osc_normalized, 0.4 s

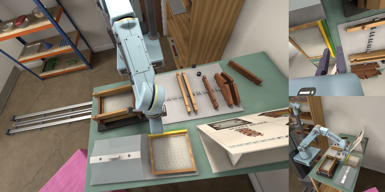R 627 111 118, 0 1 -100, -100 2 0, 18. Base. Camera 821 139 650, -51 -11 -86, 11 98 -19

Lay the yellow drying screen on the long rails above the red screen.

[0.170, 0.162, -0.269, 0.000, 0.000, 0.000, 0.49, 0.000, 0.000, 0.000]
